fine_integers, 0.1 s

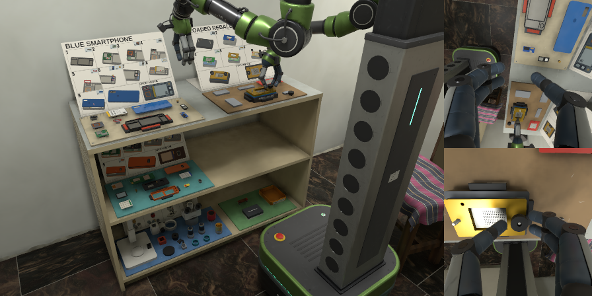R 485 -34 822, 0 -4 -100, 3 -100 4, 32, tips 0 -25 145, 12 24 147, -12 24 147. L 452 401 1014, -1 0 -100, 100 -1 -1, 39, tips 0 28 145, 12 -28 147, -12 -28 146. Base. Camera -633 920 1365, 73 -45 -52, -53 -85 0
48477,-3396,82196,30961,536,-11,3156,0,-2480,14492,1152,2402,14658,-1152,2369,14669,45207,40098,101445,-22291,-22082,65,3866,0,2821,14547,1151,-2757,14665,-1152,-2752,14633,0,0,0

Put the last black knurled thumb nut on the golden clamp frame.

48466,-3370,83233,30959,538,-14,3217,0,-2559,14482,1152,2463,14647,-1152,2372,14669,45185,40013,102366,-22147,-21938,855,3863,0,2815,14508,1151,-2746,14670,-1152,-2777,14636,1,-2,0
